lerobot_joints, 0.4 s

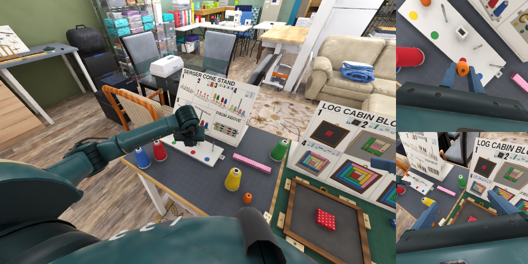R joints 0 56 32 137 -102 86 7, 396 -320 325, 69 32 -65, 43 -90 0, 110. L joints 44 34 -54 105 -144 96 67, 498 181 98, 34 10 -94, 28 -96 0, 27. Torso joints 457. Base. Head 18 44. Camera 108 25 569, 69 22 -70, 30 -95 0
{"right_j1.pos": -0.1, "right_j2.pos": 56.2, "right_j3.pos": 32.3, "right_j4.pos": 136.8, "right_j5.pos": -102.0, "right_j6.pos": 86.0, "right_j7.pos": 6.5, "right_grip.pos": 100, "left_j1.pos": 44.3, "left_j2.pos": 34.3, "left_j3.pos": -53.6, "left_j4.pos": 105.2, "left_j5.pos": -143.7, "left_j6.pos": 96.5, "left_j7.pos": 67.1, "left_grip.pos": 24, "t1.pos": 457.2, "forward.pos": 0.0, "left.pos": 0.0, "turn_left.pos": 0.0, "pan.pos": 17.6, "tilt.pos": 44.0}

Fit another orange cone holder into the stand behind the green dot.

{"right_j1.pos": -0.2, "right_j2.pos": 56.1, "right_j3.pos": 32.3, "right_j4.pos": 136.8, "right_j5.pos": -102.1, "right_j6.pos": 86.0, "right_j7.pos": 6.4, "right_grip.pos": 100, "left_j1.pos": 53.6, "left_j2.pos": 33.3, "left_j3.pos": -53.5, "left_j4.pos": 86.6, "left_j5.pos": -141.8, "left_j6.pos": 96.3, "left_j7.pos": 77.2, "left_grip.pos": 16, "t1.pos": 457.6, "forward.pos": 0.0, "left.pos": 0.0, "turn_left.pos": 0.0, "pan.pos": 17.6, "tilt.pos": 44.0}
